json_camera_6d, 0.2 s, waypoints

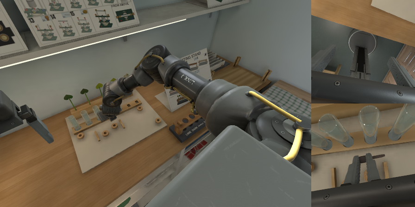R -267 71 836, -34 27 90, 78 -45 43, 14. L -270 97 278, 0 69 72, 77 -46 45, 110. Base. Head -40 46. Camera 1616, 0 -69 -72
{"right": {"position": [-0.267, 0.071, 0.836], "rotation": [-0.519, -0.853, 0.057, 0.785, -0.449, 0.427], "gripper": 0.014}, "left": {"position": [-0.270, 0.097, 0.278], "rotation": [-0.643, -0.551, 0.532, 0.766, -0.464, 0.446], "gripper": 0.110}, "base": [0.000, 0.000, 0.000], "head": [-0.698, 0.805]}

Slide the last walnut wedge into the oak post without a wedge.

{"right": {"position": [-0.223, 0.058, 0.809], "rotation": [-0.629, -0.778, -0.008, 0.661, -0.539, 0.522], "gripper": 0.000}, "left": {"position": [-0.268, 0.096, 0.278], "rotation": [-0.643, -0.552, 0.531, 0.766, -0.462, 0.446], "gripper": 0.110}, "base": [0.000, 0.000, 0.000], "head": [-0.698, 0.804]}
